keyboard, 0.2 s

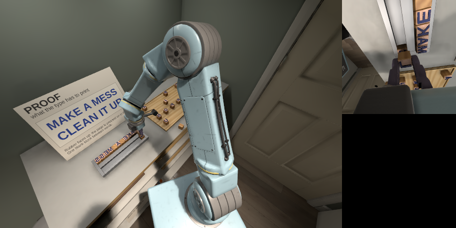R -152 564 376, 0 100 0, -75 0 66, 25. Head -18 49. Camera 645, 0 75 66, 100 0 0

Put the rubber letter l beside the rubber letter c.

> a7 s13 x25
